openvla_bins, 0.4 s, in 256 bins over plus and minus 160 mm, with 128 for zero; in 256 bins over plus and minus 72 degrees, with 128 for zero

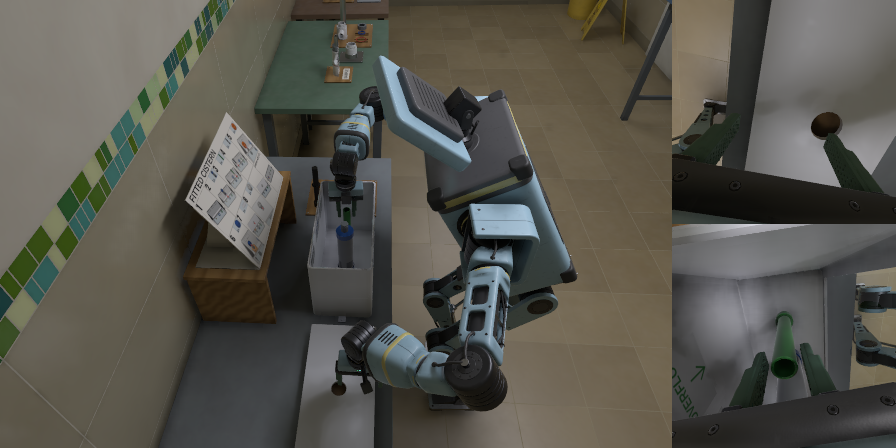R 36 -38 1597, 4 72 70, 100 -4 -1, 38. L 65 425 1267, 3 71 70, -100 -3 8, 98. Base. Camera 1264, -4 -71 -70

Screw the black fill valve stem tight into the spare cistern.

118 76 101 127 113 113 95 128 128 128 128 128 128 226 128 128 128
